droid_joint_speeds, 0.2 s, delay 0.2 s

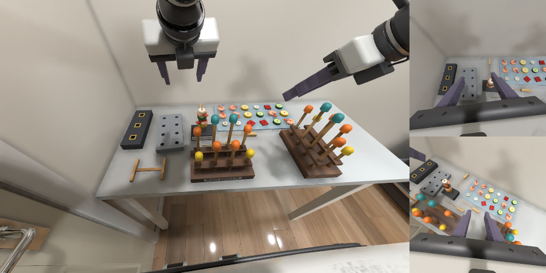R joints 114 78 -82 122 -85 82 -152, 461 -296 262, 54 19 -82, 33 -95 0, 40. L joints 137 8 -113 93 96 -71 88, 545 8 284, 64 7 -77, 10 -99 0, 80. Torso joints 351. Camera 149 -9 459, 67 -8 -74, -11 -99 0

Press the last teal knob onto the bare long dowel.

done
